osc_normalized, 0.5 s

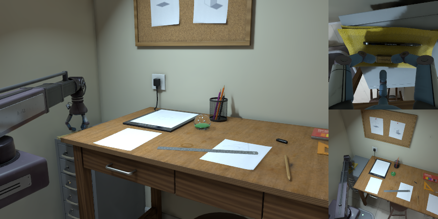R 684 345 659, 0 0 -100, 80 -60 0, 39, tips 0 -27 133, 24 14 133, -24 14 133. Camera -337 -832 1112, 82 52 -23, 53 -85 -2

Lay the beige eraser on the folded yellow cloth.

[0.000, 0.000, 0.313, 0.000, 0.000, 0.000, 0.45, 0.000, 0.000, 0.000, 0.000, 0.000, 0.000, 0.000, 0.000, 0.000]
